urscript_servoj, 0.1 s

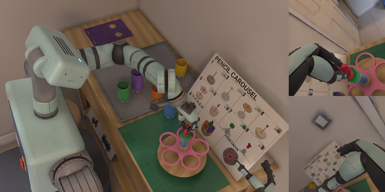R joints 10 79 29 97 -75 66 -131, 495 -403 368, 24 97 -6, 90 -25 -37, 81, tips 13 -10 103, 18 89 104, 3 90 105. L joints 94 21 -56 91 91 -88 54, 473 -148 222, 4 0 -100, -51 86 -2, 6, tips 13 -27 105, 19 -46 106, 3 -44 107. Torso joints 209. Base. Camera 49 -641 1116, 30 58 -75, 89 -45 1
servoj([0.1663, 1.3791, 0.4992, 1.6919, -1.3033, 1.1564, -2.2837]) # right
rq_move(0) # right
set_thumb([0.013, -0.010, 0.103]) # right
set_index([0.018, 0.089, 0.104]) # right
set_middle([0.003, 0.090, 0.105]) # right
servoj([1.6378, 0.3598, -0.9746, 1.5961, 1.5918, -1.5287, 0.9378]) # left
rq_move(237) # left
set_thumb([0.013, -0.027, 0.105]) # left
set_index([0.019, -0.046, 0.106]) # left
set_middle([0.003, -0.044, 0.107]) # left
set_torso([0.209])
set_base([0.000, 0.000, 0.0000])

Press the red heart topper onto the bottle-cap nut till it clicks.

servoj([0.1675, 1.3789, 0.4965, 1.6914, -1.3034, 1.1556, -2.2839]) # right
servoj([1.6380, 0.3598, -0.9746, 1.5940, 1.5945, -1.5296, 0.9365]) # left
rq_move(228) # left
set_thumb([0.013, -0.025, 0.105]) # left
set_index([0.018, -0.048, 0.106]) # left
set_middle([0.002, -0.046, 0.106]) # left
